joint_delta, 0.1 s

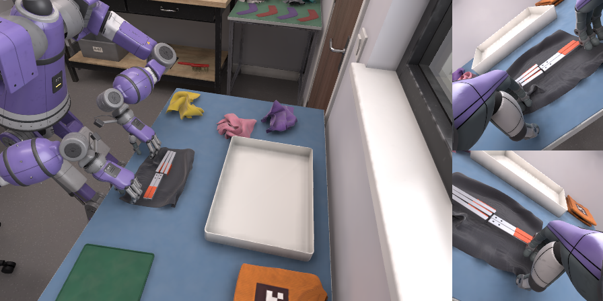R joints 10 47 -14 133 15 -68 44, 376 -228 20, 1 3 -100, 100 -1 1, 34, tips 15 22 124, 21 71 125, 4 71 125, -12 73 122. L joints 81 18 -102 121 13 -97 103, 348 -48 17, 0 -3 -100, -100 5 0, 33, tips 15 -23 124, 21 -71 125, 4 -71 125, -13 -72 122. Torso joints 432. Base. Camera 790 -712 762, -15 71 -69, 97 24 3

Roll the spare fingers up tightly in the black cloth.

R499498498496497504499499t500500500i500499500m500501500r500500500 L504503507487506515490501t500500500i500500500m500500500r500500500 B500500500
